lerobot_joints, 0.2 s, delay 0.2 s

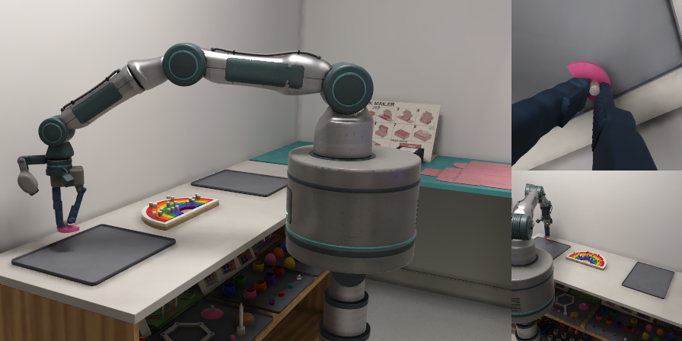R joints -7 77 46 0 57 73, 767 90 843, 0 0 -100, 91 41 0, 10. Torso joints 289. Base. Camera 86 1472 1332, 11 -97 -23, -99 -12 2
{"j1.pos": -7.0, "j2.pos": 77.0, "j3.pos": 46.4, "j4.pos": -0.1, "j5.pos": 56.6, "j6.pos": 73.0, "grip.pos": 11, "t1.pos": 288.8, "forward.pos": 0.0, "left.pos": 0.0, "turn_left.pos": 0.0}

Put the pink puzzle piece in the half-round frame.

{"j1.pos": -0.6, "j2.pos": 65.3, "j3.pos": 70.2, "j4.pos": -0.2, "j5.pos": 44.8, "j6.pos": 87.3, "grip.pos": 9, "t1.pos": 288.8, "forward.pos": 0.0, "left.pos": 0.0, "turn_left.pos": 0.0}
